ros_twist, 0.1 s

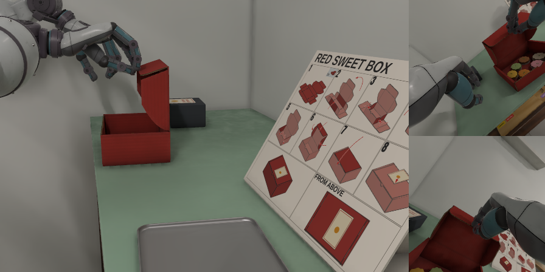R 717 172 216, 74 0 -67, 67 1 74, 0, tips 20 50 153, 30 65 155, 6 64 154. L 649 409 173, 16 -3 -99, -96 22 -17, 24, tips 21 -36 153, 30 -80 154, 5 -80 154. Base. Camera 616 -917 318, 25 94 -25, 97 -25 0

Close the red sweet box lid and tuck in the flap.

right_twist: {linear: {x: -0.008, y: -0.001, z: 0.088}, angular: {x: 0.04, y: 0.55, z: 0.00}}
right_gripper: {position: 0.000}
right_thumb: {thumb_x: 0.000, thumb_y: 0.000, thumb_z: 0.000}
right_index: {index_x: 0.000, index_y: 0.000, index_z: 0.000}
right_middle: {middle_x: 0.000, middle_y: 0.000, middle_z: 0.000}
left_twist: {linear: {x: 0.000, y: 0.000, z: 0.000}, angular: {x: 0.00, y: 0.00, z: 0.00}}
left_gripper: {position: 0.024}
left_thumb: {thumb_x: 0.000, thumb_y: 0.000, thumb_z: 0.000}
left_index: {index_x: 0.000, index_y: 0.000, index_z: 0.000}
left_middle: {middle_x: 0.000, middle_y: 0.000, middle_z: 0.000}
cmd_vel: {linear: {x: 0.000, y: 0.000}, angular: {z: 0.00}}
